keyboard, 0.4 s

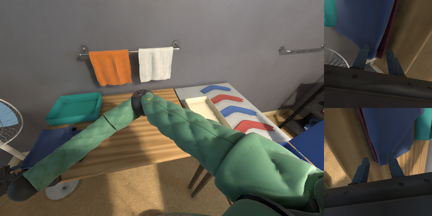R -494 642 261, -14 73 67, -15 -69 71, 40. L -685 642 222, -14 73 67, 15 69 -71, 40. Base. Camera 1493, 1 69 73, 100 -1 0

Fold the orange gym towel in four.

R> d17 r45 s13 k8 l2 L> d11 r45 s13 k9 l2
